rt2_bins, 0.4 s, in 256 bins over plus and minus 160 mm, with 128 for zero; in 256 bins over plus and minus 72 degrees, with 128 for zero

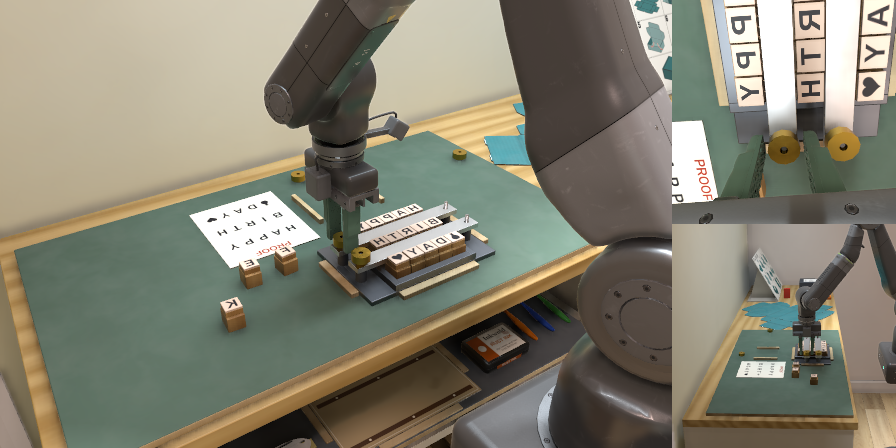R 481 65 65, 0 0 -100, -100 -4 0, 32. Base. Camera -143 423 528, 74 -42 -52, -51 -86 -3

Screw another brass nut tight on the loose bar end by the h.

0 134 127 143 128 128 132 164 128 128 128
